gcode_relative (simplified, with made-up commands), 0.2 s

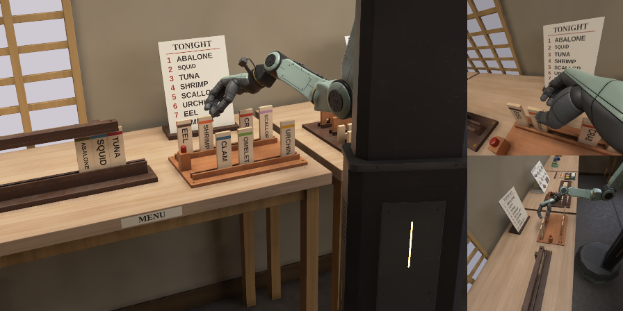R 556 437 147, -21 64 -73, 93 37 6, 26, tips 20 34 149, 27 80 150, 5 78 150, -16 79 146. Camera -1300 333 757, 92 2 -38, 1 -100 -4

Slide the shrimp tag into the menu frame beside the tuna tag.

G91 G1 X-4.0 Y9.9 Z-23.4 A0.0 B0.0 C0.0 S19.3
M100 (thumb) 0.1 1.5 0.0
M100 (index) 0.0 -2.0 0.0
M100 (middle) 0.0 -3.0 0.0
M100 (ring) 0.0 -3.1 0.0
